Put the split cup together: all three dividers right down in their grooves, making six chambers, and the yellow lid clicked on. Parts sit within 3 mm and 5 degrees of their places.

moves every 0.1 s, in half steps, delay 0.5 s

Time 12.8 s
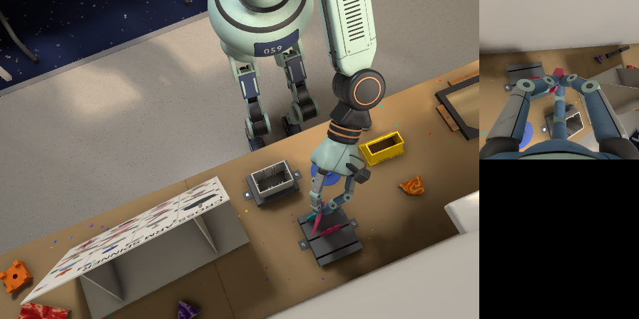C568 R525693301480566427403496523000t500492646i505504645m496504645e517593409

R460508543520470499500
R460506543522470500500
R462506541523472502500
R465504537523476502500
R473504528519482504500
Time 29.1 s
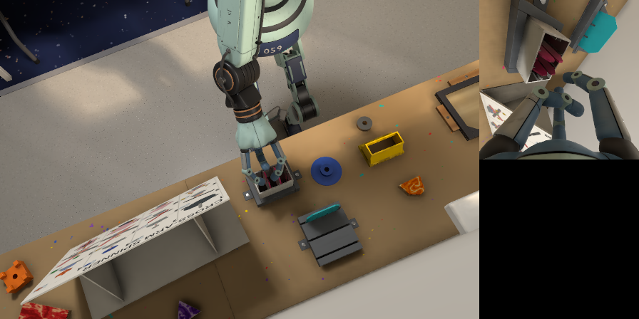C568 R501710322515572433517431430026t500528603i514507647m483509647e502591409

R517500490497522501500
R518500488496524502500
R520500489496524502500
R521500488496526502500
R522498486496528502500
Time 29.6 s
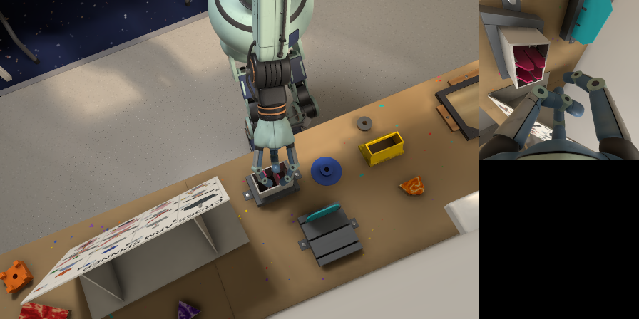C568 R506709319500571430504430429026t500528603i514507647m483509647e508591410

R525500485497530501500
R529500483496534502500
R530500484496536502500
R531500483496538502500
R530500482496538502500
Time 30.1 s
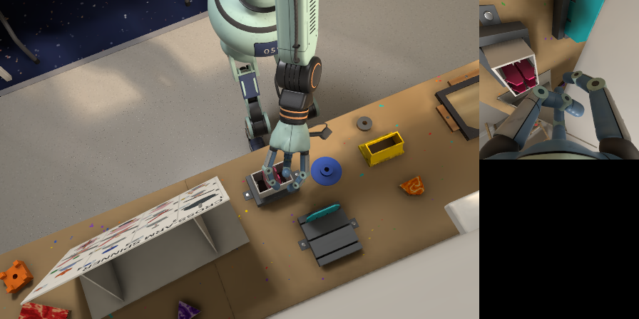C568 R510708316483568429489427432026t500528603i514507647m483509647e514594407

R530500482496538502500
R530500482496536502500
R531500483494536501500
R533500481493536503500
R531500480495536504500
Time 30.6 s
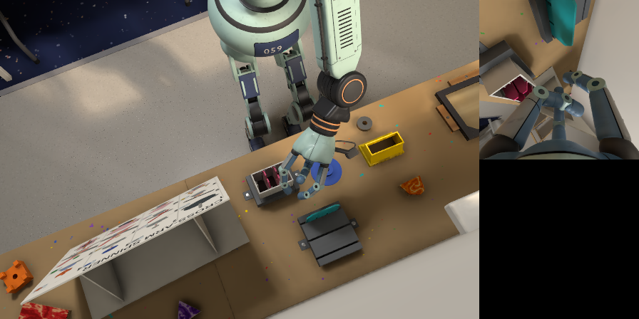C568 R518708311458565437467425443026t500528603i514507647m483509647e524600401

R529502479496536502500
R528500481496534502500
R526500484496532502500
R521500488496526502500
R514500490496518502500
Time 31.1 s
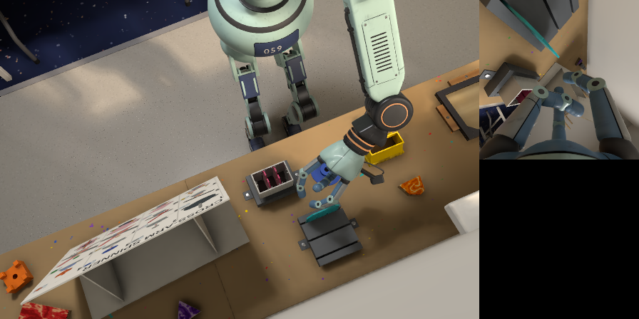C568 R525708307439563451453422459026t500528603i514507647m483509647e534612394

R506500495
R501500498500502500500
hold
hold
R500514500
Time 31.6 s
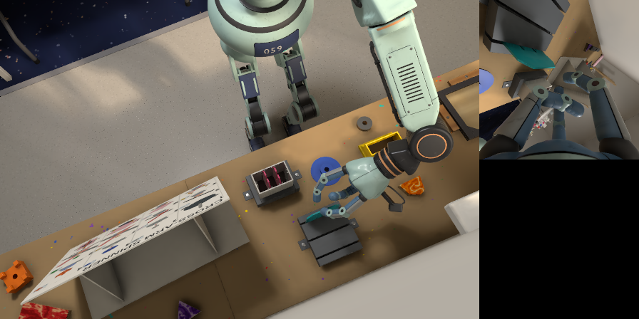C568 R532708303426560469444420477026t500528603i514507647m483509647e541625387

R502528501
R502536501
R502538501
R499534502
R499526502
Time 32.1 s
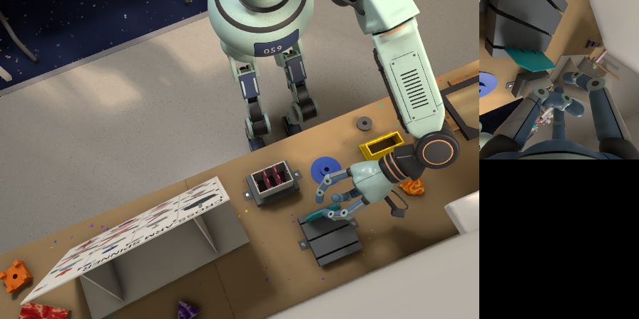C568 R532709303426560470444420477026t500528603i514507647m483509647e541627386

R500516500
hold
hold
hold
Ri492496499m508496500
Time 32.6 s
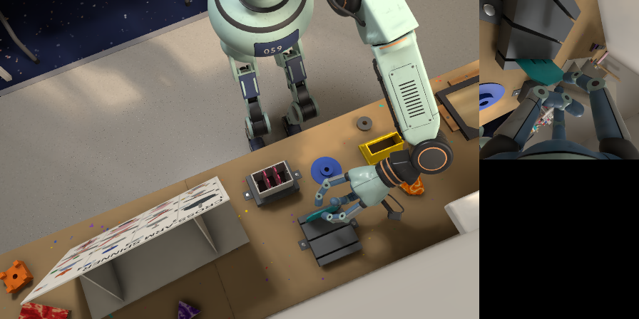C568 R532717304426560470444420477026t500528603i514507647m483509647e542632384

Rm509495500
Rm510495499
hold
Ri497498499m507497498
Ri495498498m509495496
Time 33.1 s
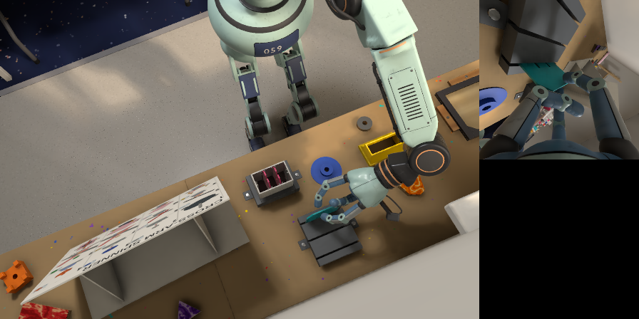C568 R532718303426560470444420477021t500528603i511506647m486508647e542632384

Rt500500498i493497496m512494494
Ri490497495m513494492
Ri488498494m513494491
Ri486499494m514495491
hold
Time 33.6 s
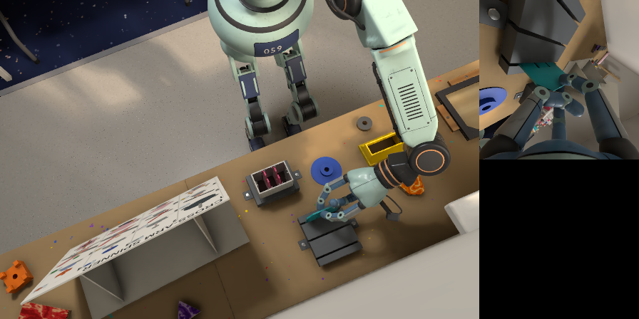C568 R532718303426560470444420477014t500528603i508503647m492504647e542632384

hold
R500478500
R498450499
R497422501
R491410506
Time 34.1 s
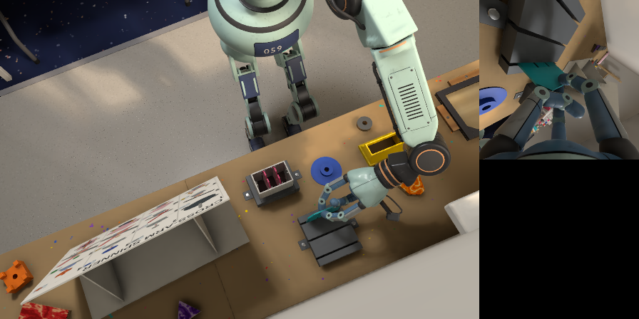C568 R532718303426560470444420477012t500528601i508502646m494502646e543632384

R470412523
R445428540
R426458554
R417486560
R415500560
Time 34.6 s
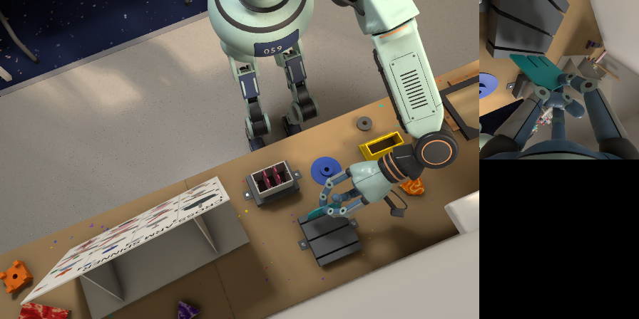C568 R532703304426560470444420477012t500528601i507502646m493502646e540623388

R421504557
R436502546
R457502531
R479502517
R494500505
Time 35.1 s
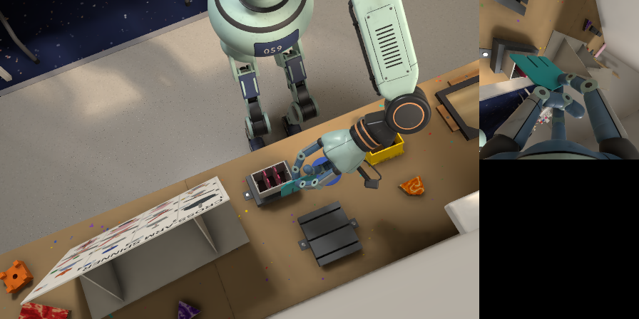C568 R512694317426560469444420477012t500528601i507502646m493502646e529604399

hold
hold
R500516500499496502500
R500534500498494503500
R501540503
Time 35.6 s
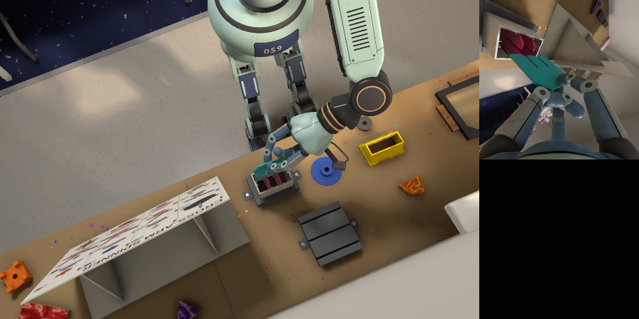C568 R502694325426560470444420477012t500528601i507502646m493502646e524599403

R502540501500498500500
R500548500
R500554500
R500558500
R500556500
R499544502
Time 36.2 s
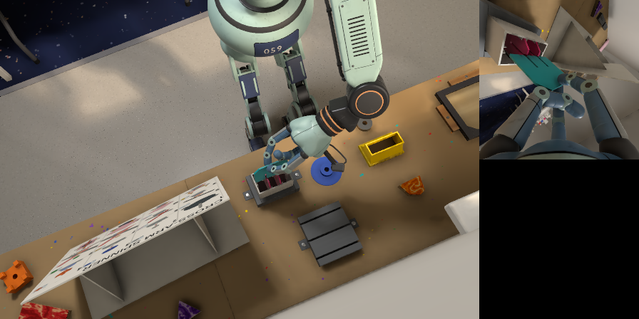C568 R502701325426559467446419477012t500528601i507502646m493502646e526602400

R499528502
R500512500
R500504500
hold
hold
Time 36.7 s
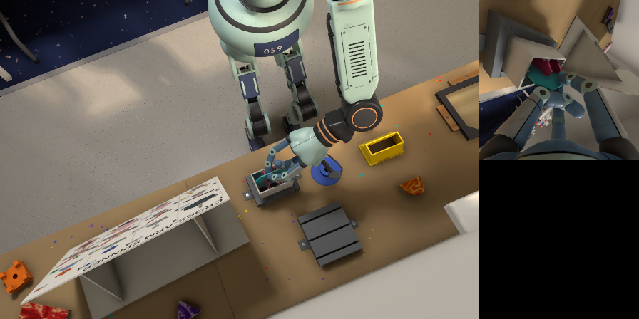C568 R502716325426559467446419476012t500528601i507501646m493502646e528610393

Rt500500501i508505500m492505500
Rt500500502
Ri512507503m488507503
Ri519510507m481510507
Rt500500498i519510506m481510506
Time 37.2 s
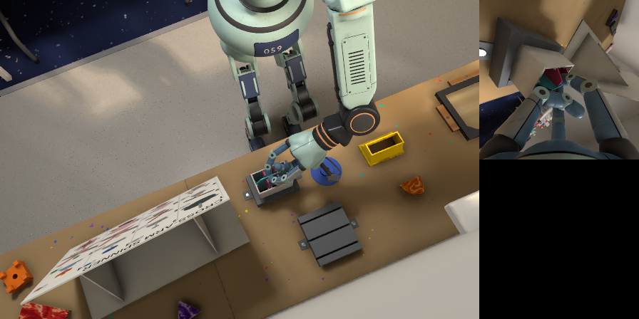C568 R502718325426559467446419476012t500528601i507501646m493502646e529611392

Ri519511504m481511504
Ri519512502m482513504
Ri518512501m482514502
Ri516511499m482513500
Rt500500501i513509497m485510498
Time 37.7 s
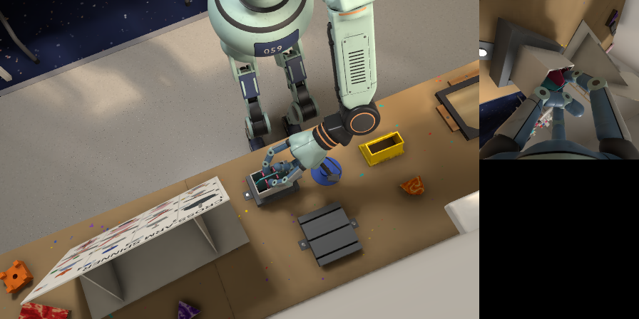C568 R503718325427559467446419476032t500528603i521509650m481508648e529611392

Ri512508497m486508497
Rt500500502i512508496m487508496
R500496500i511507496m487508496
R502478501500498500500
R506460502502494501500i504503498m495503498
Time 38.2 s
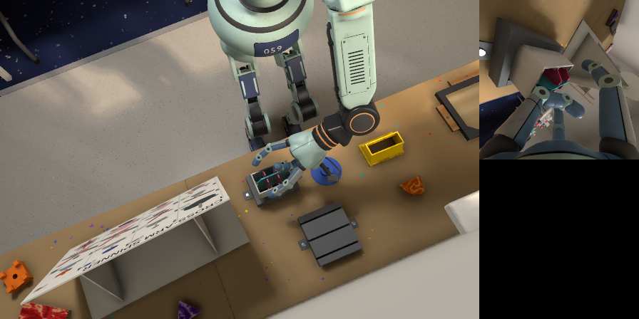C568 R502718325426559467446419476075t500528600i549526652m454526653e529611392

R520460509504484498500t500500497
R536470518507472497500
R547486523507466497500t500499497
R552500524507466497500
R553506525508466496500
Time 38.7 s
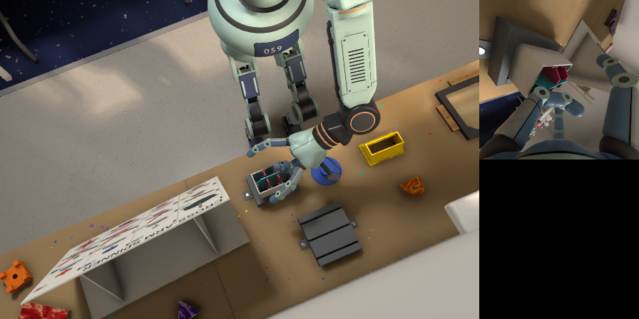C568 R502715325427559466446419475100t500528603i564536647m436537648e528608395

R555506526508464496500
R553508525509464497500t500500501
R552508524509466497500t500501501
R553508525508466496500t500501502
R553508525508466496500
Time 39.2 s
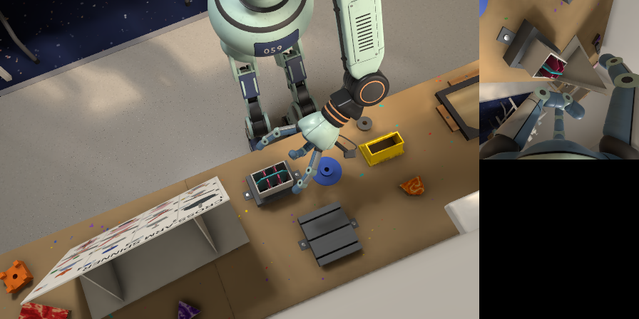C568 R514710330439563451454422457101t500527599i565537647m435537647e528599404

R555508523508464496500
R553506522508464496500t500499498
R553508525508464496500t500499497
R552508524508466496500
R553508522508466496500
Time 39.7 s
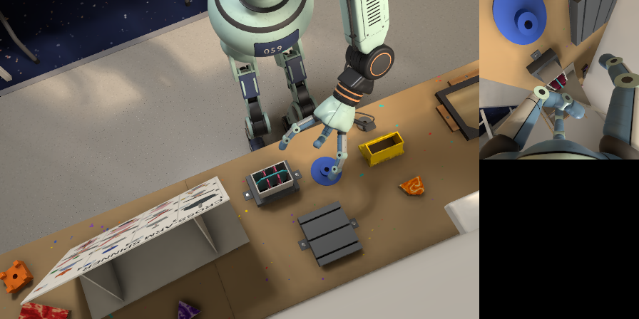C568 R529712336460568439469427439102t500528601i565537647m435537647e529595411

R553508522508464496500
R553506522508464496500
R552506524508466496500
R552508524508466496500t500500501
R553508522508464496500
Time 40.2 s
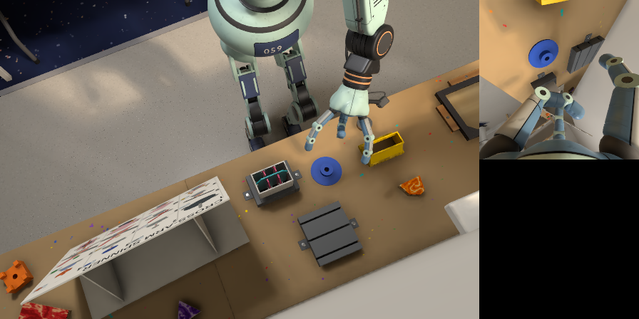C568 R545715343483574435490433427101t500527598i565537647m435537647e529592415

R552506519507466497500t500501502
R548506519507468497500
R539506515507474497500t500501502
R526504511505482496500t500500501
Rt500499498
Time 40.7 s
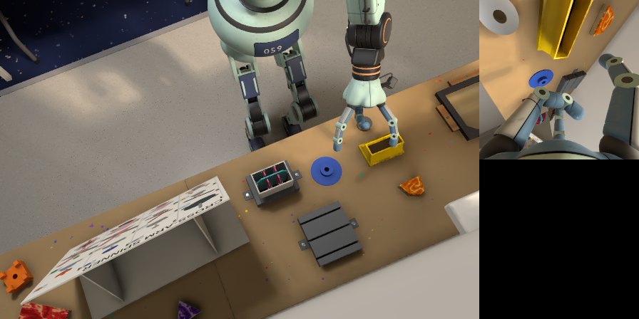C568 R561717350508579439515438423101t500527599i565537647m435537647e529591417

R503500502t500499497
hold
hold
R501518498500498500500
R503536499
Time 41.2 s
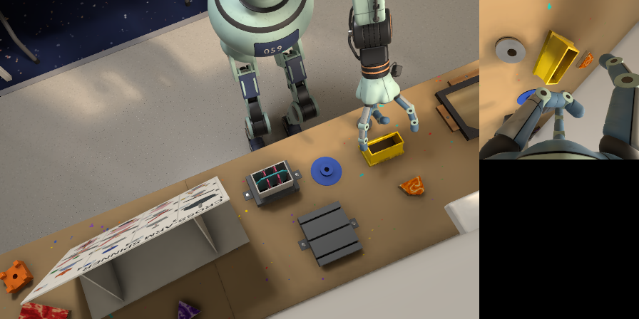C568 R570719354521581445530441425102t500528601i565537647m435537647e529591417

R503548499
R502550501t500500501
R500544500
R500534500t500500502
R500520500t500501502
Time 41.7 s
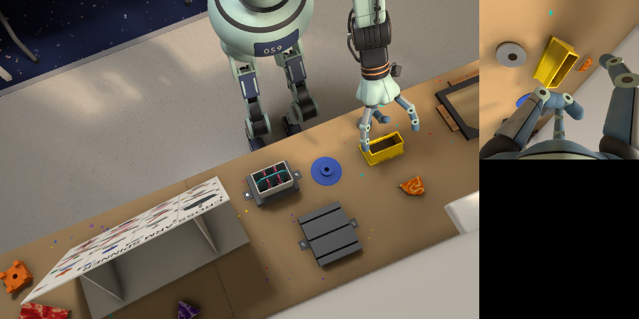C568 R571724354522581446530441425102t500527598i565537647m435537647e531593414

hold
hold
Rt500499498
Rt500499497i493496500m506497500
Ri481489503m518490503
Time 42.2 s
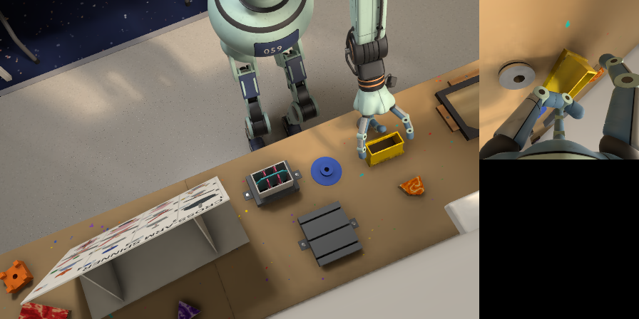C568 R571733354522581446530441425102t500528601i565537647m435537647e537600408

Ri481489503m520489503
Ri481489502m519489502
Ri481489499m519489499
Ri480491499m520490499
R499502502t500500501m519492499
Ri481495500m519495500
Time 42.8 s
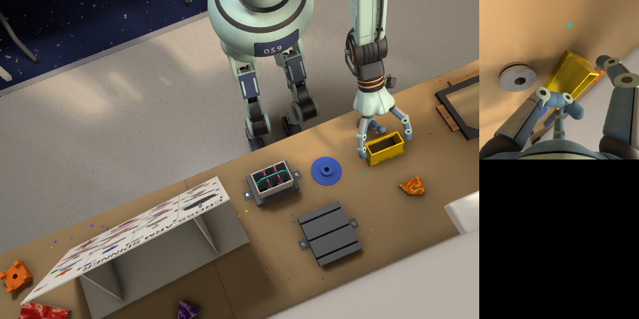C568 R571733354522581446530441425085t500527598i554531648m445532649e537600408

Rt500500502
hold
Rt500501502
hold
hold
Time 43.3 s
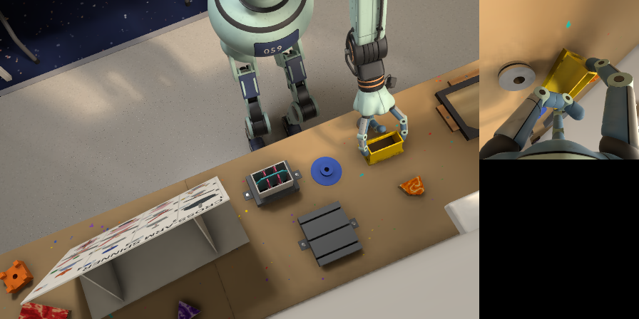C568 R571732354522581445530441425077t500527599i550525649m449526649e536600408

R500480500
R498452499
R496422499
R488404496
R466406489
R443424480498500499500
R431450477
R433478478
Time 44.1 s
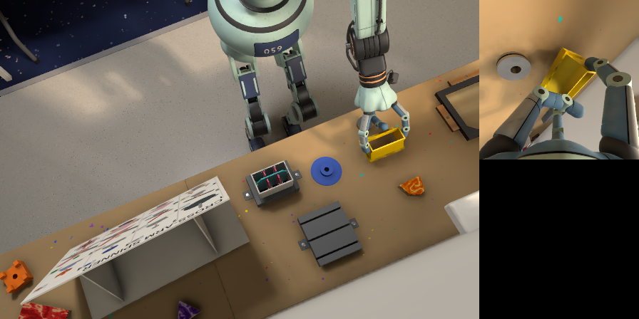C568 R570720354522581445530441425077t500528601i550523649m449524649e531594414

R437494478
R443502480499500502500
R446502482
R445502481
R439502479498500499500
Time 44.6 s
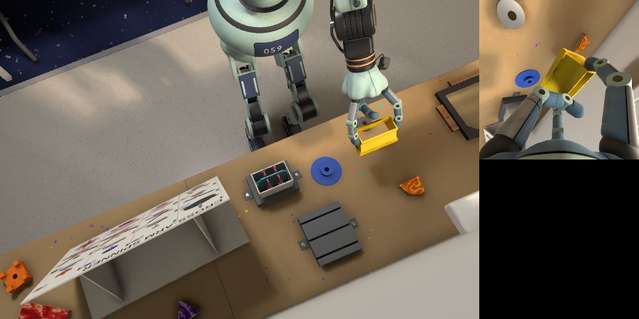C568 R557705349523580445530440426077t500528601i550523649m449524649e517584426

R433502478
R422502475
R413500471
R404502470
R399502467497500501500
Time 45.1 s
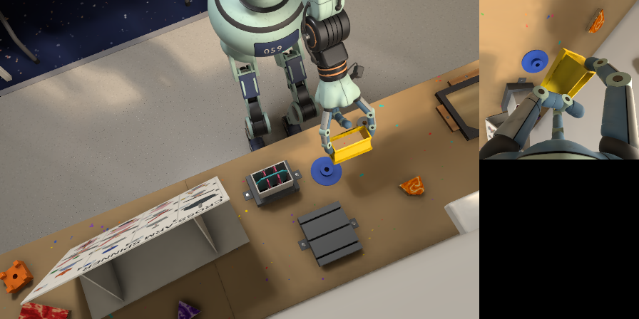C568 R542706344523580444530440426077t500528601i550523649m449524649e513584425

R397502465
R405502468
R422502475
R448500484
R472498491
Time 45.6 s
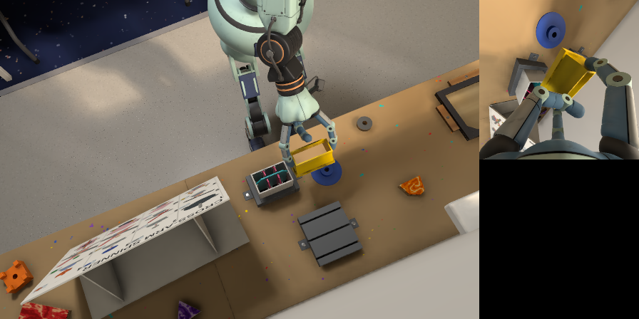C568 R517706336524579444530439427077t500528601i550523649m449524649e506585420

hold
hold
hold
R503520499497500498500
R506538499495500497500
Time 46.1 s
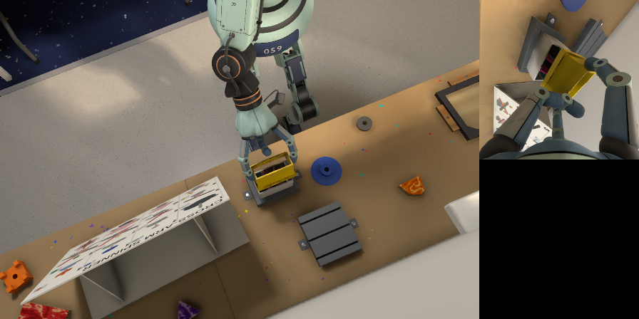C568 R500707330524579444530439427077t500528601i550523649m449524649e500588415

R504542498
R502536501498500499500
R501532503
R500532500
R500534500
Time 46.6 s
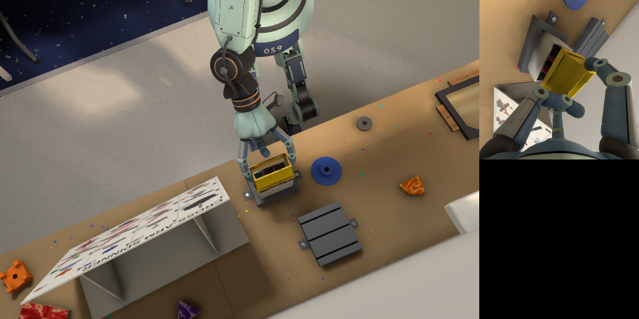C568 R500711330524578442530437428077t500528601i550523649m449524649e500590412

R500542500
R501544498
R500540500
R500532500t500500501
R502528497
